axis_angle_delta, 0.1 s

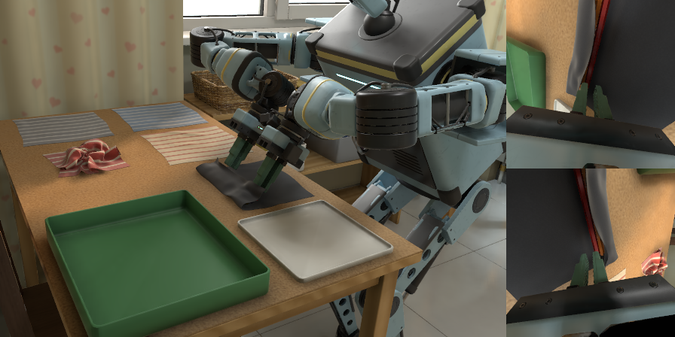R 449 -130 27, 56 -1 -83, 83 -2 56, 10. L 456 9 28, 56 0 -83, -83 1 -56, 13. Base. Camera 1028 847 506, -50 -77 -40, -85 53 5

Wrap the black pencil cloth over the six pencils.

right position: -0.5 0.0 -0.1; rotation: 0.05 1.00 0.00 5.5
left position: -0.5 0.0 -0.1; rotation: -0.04 1.00 0.09 5.6
base: 0.0 0.0 0.0
